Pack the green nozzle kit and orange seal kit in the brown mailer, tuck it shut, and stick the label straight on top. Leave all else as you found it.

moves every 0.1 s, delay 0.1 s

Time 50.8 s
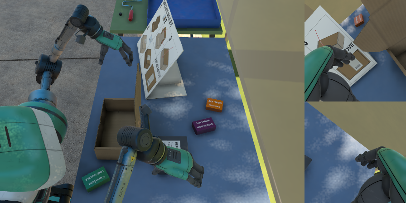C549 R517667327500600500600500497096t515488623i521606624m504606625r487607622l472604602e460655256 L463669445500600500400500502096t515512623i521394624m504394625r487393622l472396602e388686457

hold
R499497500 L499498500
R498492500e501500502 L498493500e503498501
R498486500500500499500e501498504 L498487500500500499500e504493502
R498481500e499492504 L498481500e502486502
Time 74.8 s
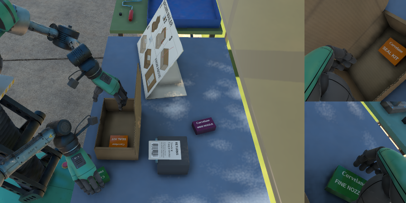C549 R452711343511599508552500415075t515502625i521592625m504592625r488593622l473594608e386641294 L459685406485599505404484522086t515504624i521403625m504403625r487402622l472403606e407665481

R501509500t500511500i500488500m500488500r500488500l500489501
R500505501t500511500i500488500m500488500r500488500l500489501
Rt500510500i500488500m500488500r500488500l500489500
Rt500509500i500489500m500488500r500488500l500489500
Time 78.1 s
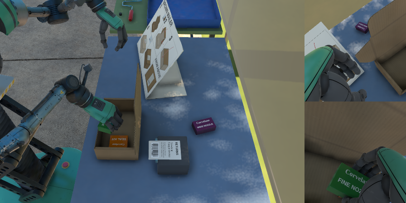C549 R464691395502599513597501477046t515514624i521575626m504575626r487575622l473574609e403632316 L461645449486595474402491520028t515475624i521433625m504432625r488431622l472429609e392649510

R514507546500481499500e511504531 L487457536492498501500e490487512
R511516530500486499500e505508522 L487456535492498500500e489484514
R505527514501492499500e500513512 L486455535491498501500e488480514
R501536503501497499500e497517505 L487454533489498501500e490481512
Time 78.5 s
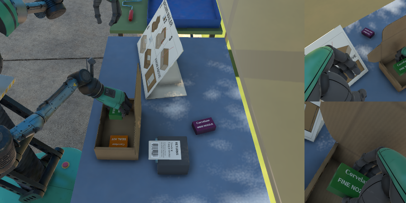C549 R468697408500599513600501497046t515514624i521575626m504575626r487575622l473574609e406635326 L455627463487591462402493518028t515475625i521432626m504432625r488431622l472429609e388643515

R500538499e496518505 L489454531488497501500e495484508
R499532499e497515505 L496458527484496500500e501491503
R500522499 L506465522481496500500
R500517500 L521488507480496500500
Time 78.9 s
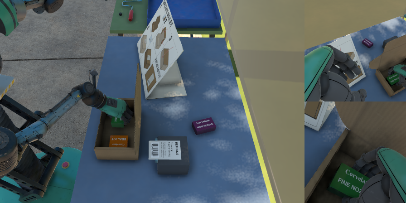C549 R468710408500599514600500498046t515514624i521575626m504575626r487575622l473574609e405641328 L454610474489581442401496514028t515475625i521432626m504432625r488431622l472429609e387639517

R500514500t500510499i500495499 L534511492482496500500
R500509500t500503500i500498500m500499500l500499500 L540528482485496501500
Rt500499500i500501500m500501500r500501500l500501500 L539532480488497501500
Rt500499500i500502500m500502500r500502500l500502500 L530528483492498500500
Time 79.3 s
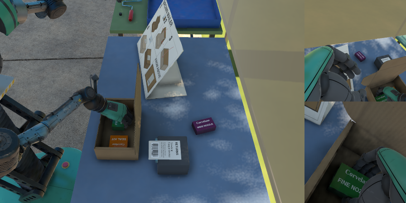C549 R468714408500599514600500498047t515513625i521575626m504575626r487575622l473574609e404643329 L468617468491566426401498511028t515475625i521432626m504432625r488431622l472429609e391646512

Rt500499500i500502500m500503500r500503500l500503500 L521521488495498499500
Rt500498500i500503500m500503500r500503500l500503500 L510511494
Rt500495500i500507500m500507500r500507500l500507500
Rt500492500i500511500m500510500r500510500l501511501 L500500500
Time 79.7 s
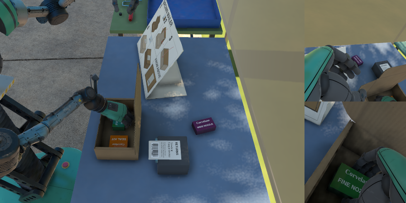C549 R468714408501599514600500498054t515510625i521579626m504579626r487579622l473578609e404643329 L474622465492563423400499509028t515475625i521432626m504432625r488431622l472429609e391650510

Rt500496500i500508500r500509500l500512500
hold
R500492500 L503505497500500501500
R500479500 L508514492501501503500
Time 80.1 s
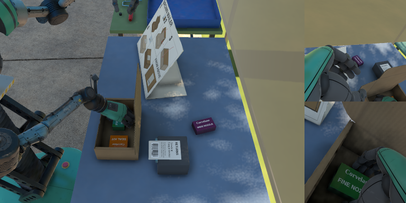C549 R468713408500599514600500498066t515506624i521587626m504587626r487588622l473590609e404643328 L474623465492563423400499509028t515475625i521432626m504432625r488431622l472429609e391650510

R500465499 L515525485500501504500
R500454499e505477491 L521535479498500504500
R497451493503501498500t500506500i500496500m500494500r500495500l500495500e501477481 L522543475497499503500
R491453483509503494500t500512500i500491500m500489500r500489500l500490500e492484463 L519547475496498501500
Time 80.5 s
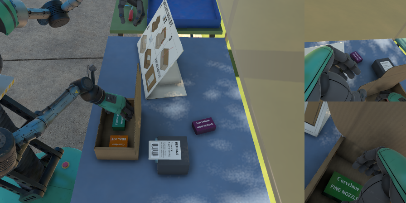C549 R468696407502599515600499497064t515507625i521586626m504587626r487587622l473589609e405635324 L481636457488561421401493510028t515475625i521432626m504432625r488431622l472429609e394654506

R484463467517505491500t500512500i500490500m500488500r500488500l500490500e477497443 L514550475496498499500
R479474453523505491500t500511500i500489500m500487500r500488500e460507429 L510552476495497498500
R479484443527504492500t500510500i500489500m500494500r500495500l499493499e444512425 L508549479495497498500
R481491439529503494500t500503500i500494500m500494500r500495500l499496500e432512431 L506546482495497498500
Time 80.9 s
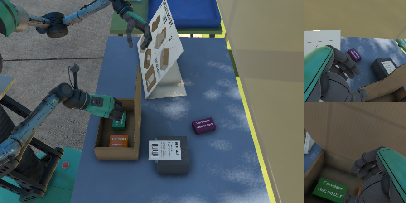C549 R461684392516590541599488489036t515521625i521573626m504572626r487573622l473578609e391636298 L487656448492555417400495507028t515475625i521432626m504432625r488431622l472429609e390665499

R486496438530502495500t500503500i500495500r500496500l500496500e428509442 L505539486495497497500
R493499438531501495500t500501499i500497499m500497499l500496500e430505456 L503528491495497496500
R502501438530500496500t501507499i500495499m500497499e442503470 L502517496
R512499438529499497500t500501500i500499500m500499500e460500483 L501506499
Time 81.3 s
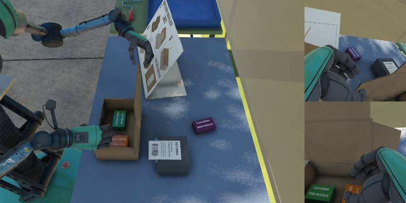C549 R459682368523564573597486482028t515525624i521567625m504568625r487569622l473572609e364638279 L488668444497550414400500503028t515475625i521432626m504432625r488431622l472429609e386672494

R522497442526499498500t500501500i500501500e484492491
R532490448520498499500e508481498 L500500500499500500500
R538483458512497501500t500499500e526470503
R542477466503495503500
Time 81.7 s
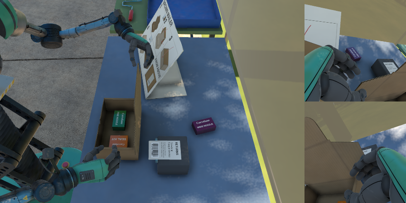C549 R470678348521541589598490482027t515526624i521568625m504568626r487569622l472571609e365631278 L488668443497550413400500503028t515475625i521432626m504432625r488431622l472429609e385672494

R544473476497494504500 L500500500
R544471486494491506500
R535478498493491507500
R521490508494492506500
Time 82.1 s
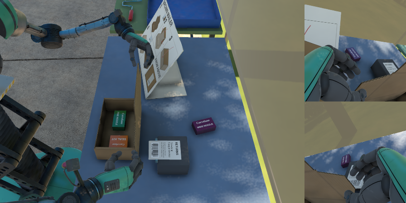C549 R486667341508546588600496493028t515525624i521568625m504568626r487569622l472571609e382615286 L488668443497550413400500503028t515475625i521432626m504432625r488431622l472429609e386672494

R509499511496495504500
R502501507498497502500
hold
hold
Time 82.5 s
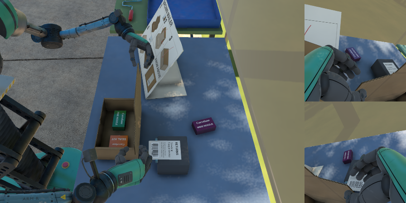C549 R488667344501550587600500499028t515525624i521568625m504568626r487569622l472571609e387613290 L488668443497550413400500503028t515475625i521432626m504432625r488431622l472429609e386672494

hold
R500503506 L500503494
R499506512 L500507488
R499509517 L500510482
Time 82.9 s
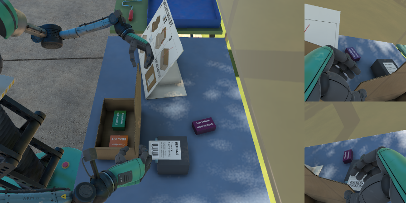C549 R488668347501550587600500499028t515525624i521568625m504568626r487569622l472571609e387614291 L488670441497550413400500503028t515475625i521432626m504432625r488431622l472429609e386673493

R500509518t500502500i500498500m500496499r500497500l500497500 L500510482t500496500i500504500m500503500r500503500l500503500
R500509516500501500500t500504500i500496500m500494499r500495500l500495500 L499509483t500494500i500506500m500505500r500505500l500505500
R500507513i500496500m500494500r500495500l500495500 L499507487i500506500r500505500l500505500
R499503507t500504500i500496500m500496500r500494500l500495500 Lt500495500i500506500m500505500r500505500l500505500
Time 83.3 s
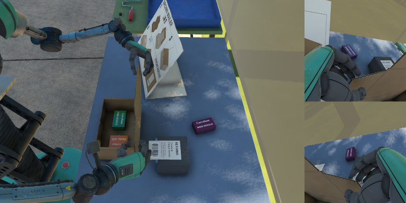C549 R488672353502550587600500498020t515529624i521564625m504562625r487564622l472566609e388616292 L488674434497550413400500503017t515470625i521438626m504436625r488436622l472434609e385675490

R499501503t500504500i500496500m500496500r500494500l500495500 L500501498t500495500i500506500m500505500r500505500l500506500
R500500500i500496500m500495500r500494500l500495500 Lt500495500i500506500m500505500r500505500l500506500
Rt500503500i500496500m500495500r500494500l500495500 Lt500495500i500506500m500505500r500505500l500506500
Rt500504500i500495500m500495500r500494500l500495500 Lt500495500i500507500m500505500r500505500l500506500
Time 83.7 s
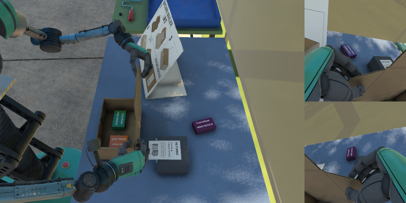C549 R488672354502550587600500498012t515532624i521560625m504558625r487558622l472561609e389616292 L488674434497550413400500503007t516465625i521444626m504442625r488441622l472440609e385675490

Ri500495500m500495500r500494500l500495500 Lt499495500m500505500r500506500l500506500
Rt500504500i500495500m500495500r500495500l500495500 Lt499495500m500505500r500506500l501505500
Rt500504500i500495500m500496500l500495500 Lt500498499i500504499m500500499r500507500l501505500
Rt499504500i500495500 Lt501493497i500506498m500500499r500507500l501506500
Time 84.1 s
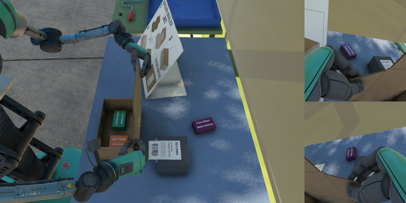C549 R488672354502550587600500498002t516536624i521554625m504552626r487552622l472555609e389616292 L488674434497550413400500503001t515462625i521447626m504446626r487447622l472447610e385675490

R498500500500503500500t500502499i500499499m500499499r500498499l500495500 L498500499500497500500t501489495i500508497m500501498r500502499
R496500501500507500500t500506498i500499499m501498499r501497499 L495500499500493500500t501485495i499508497m500502499r500503499
R493500502500512500500t501510496i499497498m501497498 L492500499500488500500
R491500502500516500500t501511496 L490500498500484500500t501487496r501503499
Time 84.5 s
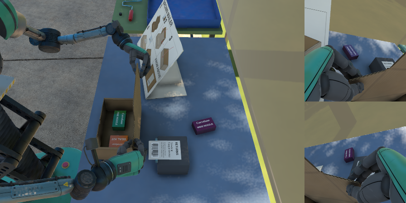C549 R487672354510550586599500489000t515537624i521552625m504552625r487552622l472550609e386616289 L487674434505550413400500494000t515462624i521448626m504447624r487448623l473451610e381676491

R489500503500518500500i499496499m500496499l500499500 L489500497500481500500t501488496r501504498
R489500504500518500500t501510497r500496498 L489500496500480500500i500508497
R490500505500519500500m500496498 L489499495500480500500
R490500507500519501500 L490499494499481500500
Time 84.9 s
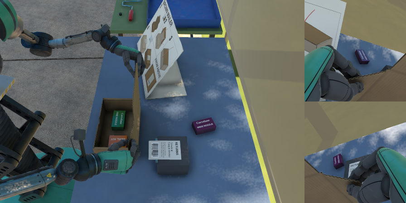C549 R484672354534550579592499461000t515538624i520551625m504552625r487552622l472549609e377622283 L484674434531551419406500465000t515461624i521449626m504447624r487448623l473451610e371681487

R490500508500519501500 L490499493499481500500
R491500508501519500500e497518501 L491500492499480500500
R492501509501520500500 L491500491500480500500
R492501510500520500500 L492500490500480500500e484511459
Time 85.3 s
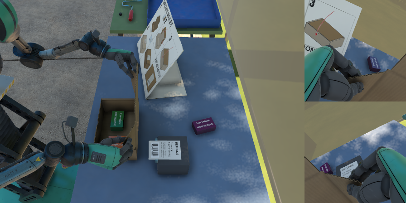C549 R481672355552550569580500440000t515538624i520552625m504552625r487551622l472549609e375629282 L481674432549550429417500443000t515461624i521448626m504447624r487448623l473451610e363688473

R492501511500519500500e509520511 L492499490500480500500e488508466
R494501511500519500500e511526514 L493500490499480500500e491505471
R495501512501520500500e513529518 L494500490499480500500e494504473
R495501512501520500500e515528522 L494499489499481500500e498503474
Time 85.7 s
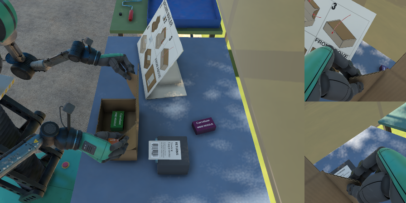C549 R478672358571550550558500418000t516538624i520552625m504552625r487551622l472549609e378638287 L478674430569550447439500421000t515461624i521448626m504447624r487449622l473451610e359691461

R494501514501519500500e517528526 L494499486500481500500e501502477
R494502518500518500500i500495498r501498499e518530531 L493500483500482500500e505501479
R493502521500514500500e514529531 L492500480500486499500e506500487
R491504522500509500500e509528528 L490503479499491500500e506500497
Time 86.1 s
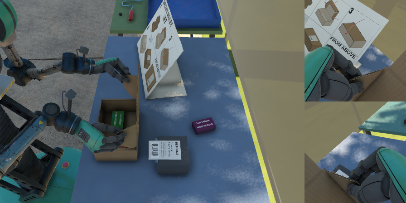C549 R476672363580550534540500408000t516538624i520553625m504551625r488550621l472549609e384649298 L476674425578550463457500410000t516461624i522447626m504447624r487450622l473451610e360691453

R487508517500505500500e499525519 L486507483499496500500e502500509
R484512511e491524511 L483511490e497499519
R482515507501500501500t499508497m500497499r500501500e486522505 L482514494500501501500e495499525
R482517505500499502500e486518502 L482517495501501502500e497498526
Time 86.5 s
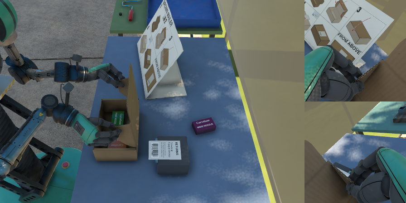C549 R470675366581550530535499406000t517538624i521555626m504552625r488549621l472549609e382658302 L470677422580549467462500408000t516460624i522444627m504446624r487451621l473451610e359691459

R484519504499499503500e490511500 L484519496501501504500e499497525
R486520503499499505500 L486521497502502506500e498497519
R488521502498499507500 L489522498503502508500e496498510
R490522501497498509500 L490523499504501510500t500491497m500502499r501500500e496499503
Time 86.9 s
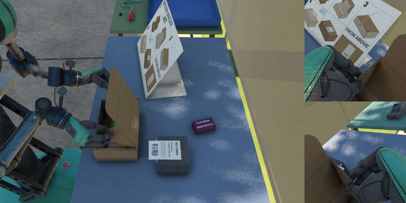C549 R463682366579555528534500406000t517538624i521555626m504551625r488550621l472549609e378661302 L463683422578554468462500408000t516460624i522443627m504446624r487452621l473451610e357690467

R492521500497498509500 L492521500504501510500t500496499i499506499m500501500r500499500
R494519499497499509500 L494520501503501510500t500501500i500499500m500499500r500499500
R496513500 L497514501502501507500t500501500i500498500r499499500l500499500
R499506501499499503500t498508498i500490496m500499500 L499508500t500501500i500497500m500497500r500498500l500498500
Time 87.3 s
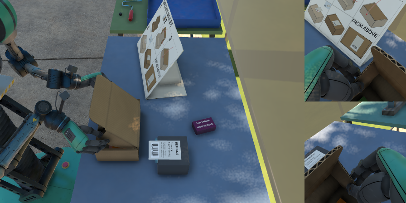C549 R460689365572564527535500406000t516538624i521555626m504551625r488550621l472549609e377662302 L460690423571564470461500408003t516462624i522442627m504446624r488451621l473451609e356690467

R501503502 L500502500501501501500t500502500i500497500m500497500r500497500l500497500
Lt500504500i500496500m500495500r500495500l500495500
Rt498509497i499492497 Lt499508500i500490499m500492501r500487501l499485501
Li499489499r500489500l499489500
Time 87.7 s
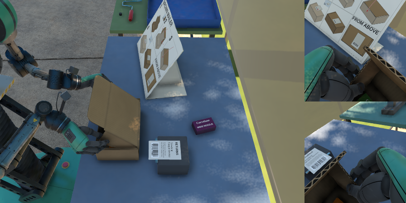C549 R460689365572564527535500406000t516538624i521554625m504551625r488550621l472549609e377662302 L460691423570565470460500408015t516467624i522435627m504439625r487442621l472441610e356690467

Li499495498r500491500l500490500
Lt499501500i499503499m500499500r500497500
Lt500502500i500504499m500498500r500496500l500495500
L499500500t499500500i500504500m500499500r500499500l500498499
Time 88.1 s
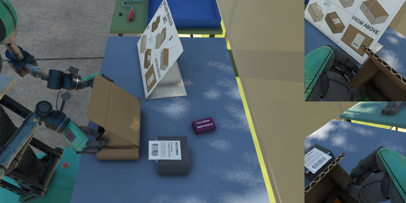C549 R460689366572564527536500407000t516538624i521554625m504551626r488550621l472549609e377662302 L460691423570565470460500408020t515470624i521434625m504436625r487435621l472434610e356690467

L490500500
L478499500t500502500i500499500m500498500r500498500l500498500
L472499502499501498500t500508500i500493500m500493500r500492500l500492500
L473499504498502494500t500513500i500487500m500488500r500489500l500487500
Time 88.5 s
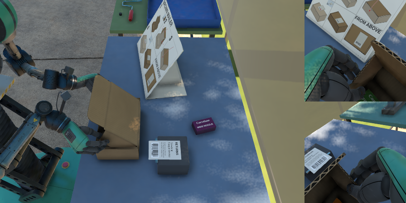C549 R460689366572564527536500407000t515538624i521554625m504551626r488550621l472549609e377662302 L451691423571563469460500408028t515475624i521431626m504431625r487431621l472429609e350689469

L489501514496504488500t500517500i500484500m500486500r500488501l500483500e478485537
L508502527494507483500t500518500i500482500m500484500r500486501l501485500e486479550
L527502536493509482500t500519500i500482500m500482500r500484501l501487499e497476553
L538502539494511485500t500519500i500483500m500480500r500481500l501488497e507476546
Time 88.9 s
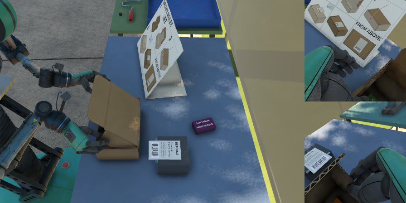C549 R460689366572564527536500407000t515538624i521554625m504551626r488550621l472549609e378662302 L454691431579546459453503412065t515493625i521412626m504414626r487416622l473411609e344681487

L548501534496515491500t501515500i500484499m500481500r500480499l500488495e524476544
L554501526499520498500t501511499l499489495e540472545
L558499512501524504500t501506498r500492499l499493497e559466544
L559496499503526508500t501503499l499495497e571458537
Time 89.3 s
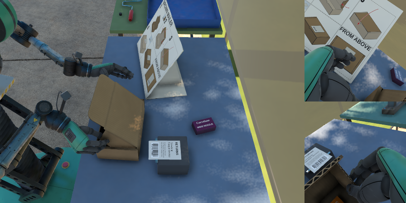C549 R460689366572564527536500407000t516537624i521554625m504551625r488550621l472549609e378662302 L477691440564541435428502431096t515511623i521396625m504395626r487396621l472398604e359670504

L554496486506525511500t500501500l500498499e573460523
L547494477507523513500e568467507
R500501500 L537495468508523515500e561477493
L529493460509523516500e559482483
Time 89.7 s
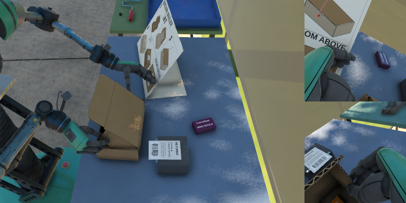C549 R460689366572565527535500406000t516537624i521554625m504551625r488550621l472549609e378662302 L492690431536554424411494454096t514511623i521396625m504395626r487395621l472397603e386657508

L519493452510523517500t502500500
Rt498508497m500498498 L510493447512522518500
L501493447512521520500t508503500
Rt493508497i500488496 L493494448513520520500t512503500
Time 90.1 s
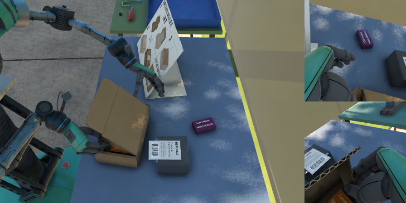C549 R460690365572565525534499406002t521537624i520559627m504549624r488550621l472549609e378662302 L496687414497569427405476481096t506508623i521396625m504395626r487395621l472397603e406652497

L486494453514519521500t514503500
L482494460515518521500t514503500
L479496467516517521500t510502500
L478499471517516522500t511500501m500501500r498508503
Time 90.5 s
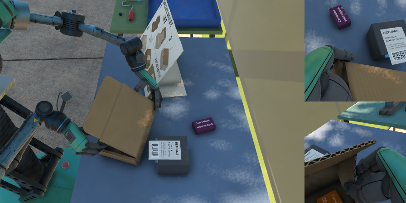C549 R460689364572565525533499406001t524540623i520562627m504548623r488550621l472549609e378662302 L490684401462575446411454498096t512515622i521396625m505392625r490385618l472396603e420648480

R501501507501497500500t493508497i500485495l500504500 L479503475518514522500t512496502
L482504478517512521500m498508501r497516506
L485510481513508517500t516495503m497510502r497515505
Ri500491497 L491516488510504511500t508495502m499504501r499508502
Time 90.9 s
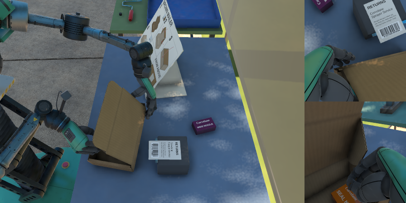C549 R460690366571565527535500406000t519545622i521555625m504548623r488550621l473553609e378663303 L483685395438571468424435502096t522512623i521396625m504397625r487397622l472397603e427642463

Rt497501500i500494498m500501501r500502501l500502500 L492518493t505496501m500499500r500501500
Rt496494501i500501499m500507501r500508501l500506500 L492515496t500498501r500498499
Rt496487502i500507500m500512501r500511501l500509500 L494509498t498499501r500496499
Rt497487502i500509500m500512501r500508500l499510500 L497503499
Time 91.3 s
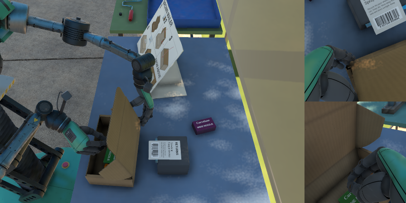C549 R460690366571565527536500407001t516539623i521556625m504554624r488556622l473558609e378662302 L481691393434570472427432500096t523508624i521396625m504396625r487397622l472397603e427644460

Rm500510501r500508500l500508500 Lt498501500
Rm500505501 Lt496501500
Lt495501500
Lt495501499
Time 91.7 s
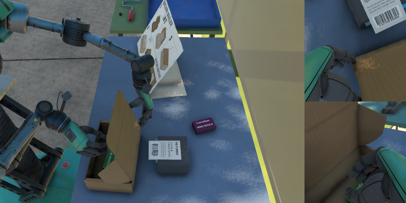C549 R460690366571565527536500407018t515530624i521564625m504564625r488564622l473566609e378662302 L480692393434570472427431500096t518509624i521396625m504395625r487395622l472397603e427644460

Rt500499500 L500500500t496501499
hold
Lt498500500
hold
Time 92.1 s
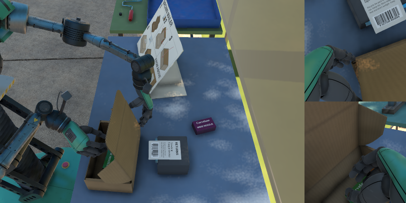C549 R460690366571565527536500407019t515530624i521564625m504564625r488564622l473566609e378662302 L480692393434570472427431500096t514510623i521396625m504395625r487395622l472397603e427644460

Lt500501500
hold
R497500500 Lt502501500
R487499500
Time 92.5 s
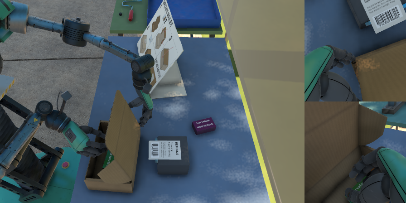C549 R460690366571565527536500407019t515530624i521564625m504564625r488564622l473566609e378662302 L480692393434570472427431500096t513510623i521396625m504395625r487395622l472397603e427644460

R475499499t500503500i500497500m500496500r500497500l500496500
R465498499t500504500i500495500m500495500r500495500l500495500e487501491
R463498500498499499500t500504500m500495500l500495500e483506493 Lt502500499
R472498502492496496500t500504500i500495500m500494500r500495500l500494500e485508497
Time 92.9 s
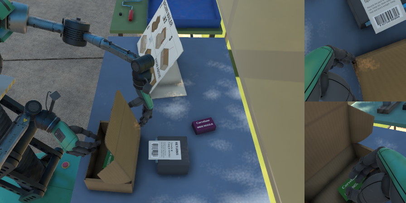C549 R448689366572564527536499407011t515533624i521560625m504559625r488560622l473562609e372663299 L480691393434570472427431500096t514510624i521396625m504395625r487395622l472397603e427643460

R483500505486493494500t500503500i500495500m500495500r500495500l500494500
R487499510480489492500t500503500i500495500m500494500r500495500l500494500 Lt501500500
R486497515477487492500t500504500i500495500m500494500r500495500l500495500 Lt501499501
R483494519476486492500i500495500r500495500
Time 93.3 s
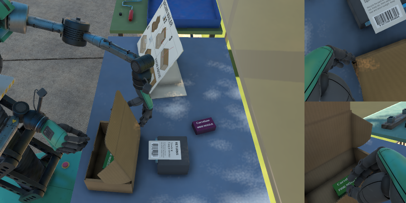C549 R440688370575564520548469418000t515537624i521553626m504552626r488554622l473554610e371665299 L480692393434570472427431500096t515511623i521396625m504395625r487395622l472397603e427644460

R483490521476485493500t500504501e513494506
R485485524475485494500t500504500 Lt501500500
R489479526475485495500t500505500 Lt501500500
R494473529475485497500t500508497i499495498m500498499
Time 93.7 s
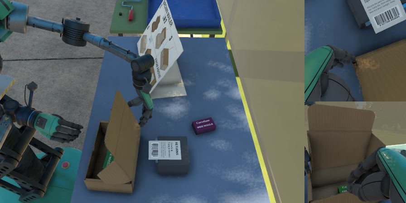C549 R435683379576564514558443442000t515540625i521552626m504550626r488551622l473553610e377662302 L480692393434570472427431500096t515510623i521396625m504395625r487395622l472397603e427644460

R500468529475485498500t501515494i499491496m500496498e527483512
R506463529475485498500e530477512
R511461527476486499500t501509497i499493498m500498499e529474512
R512465522479488500500t501502499i499497499m501500499e524475509 Lt501499500
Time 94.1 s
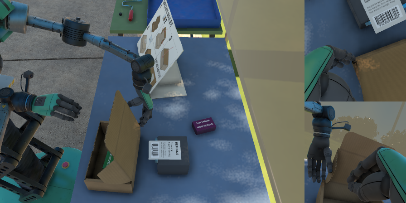C549 R437669390575566506565428477000t515543624i521552626m503549625r488551622l473553610e389654307 L480692393434570472427431500096t515510623i521396625m504395625r487395622l472397603e427643460

R511472516482490501500t501501499i500497499m501500500
R508483509487493502500t500500499i500498499 Lt500498500
R505491505491495502500t501503499 Lt500498501
hold
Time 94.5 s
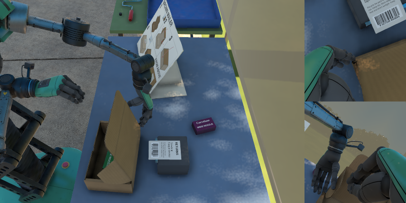C549 R441661395573569500569427500000t514539624i521549625m504549625r488551622l473553610e394647309 L480692393434570472427431500096t515509624i521396625m504395625r487395622l472397603e427644460

Lt501498500
Lt501498500
hold
Lt501499500
Ri501501500
hold
Rt500504498
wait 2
